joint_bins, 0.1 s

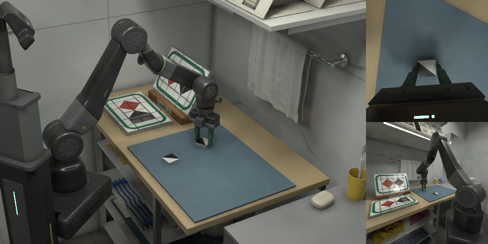R joints 36 44 78 0 58 -27, 463 -372 30, 0 0 -100, -15 -99 0, 47. Torso joints 347. Base. Camera -1330 -1089 1215, 79 36 -50, 42 -91 2

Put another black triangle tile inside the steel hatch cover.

126 125 128 128 131 132 87 128 128 128 128
